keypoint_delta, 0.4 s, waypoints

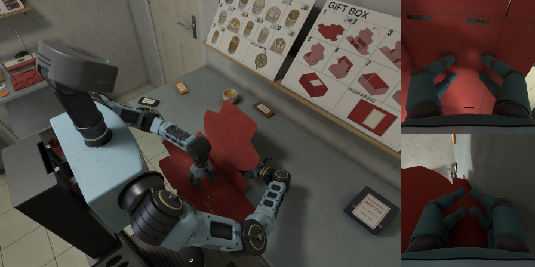R 104 844 598, -67 26 70, 17 97 -19, 5, tips 19 -11 131, 19 10 131, -19 10 131, -19 -10 131. L -45 886 518, 0 100 0, -80 0 -60, 44, tips 19 31 131, 19 -30 131, -19 -31 131, -19 30 131. Base. Camera 1703, -5 75 66, 100 6 0

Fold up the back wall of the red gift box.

R535498469507517501507508502t500501501m500500500r500500500 L501507501512501510488501492t500495500i500500500m500499501r500497500 B500500500
